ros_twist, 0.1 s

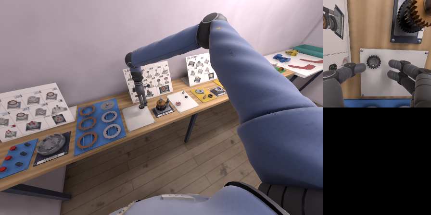R 822 37 867, -4 0 -100, -97 -26 4, 54, tips 0 -39 163, 15 37 164, -15 37 164. Camera 139 -15 1478, 70 -12 -71, -17 -99 0

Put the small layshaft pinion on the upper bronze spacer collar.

twist: {linear: {x: 0.004, y: 0.011, z: -0.009}, angular: {x: 0.00, y: 0.00, z: 0.00}}
gripper: {position: 0.054}
thumb: {thumb_x: 0.000, thumb_y: 0.000, thumb_z: 0.000}
index: {index_x: 0.000, index_y: 0.000, index_z: 0.000}
middle: {middle_x: 0.000, middle_y: 0.000, middle_z: 0.000}
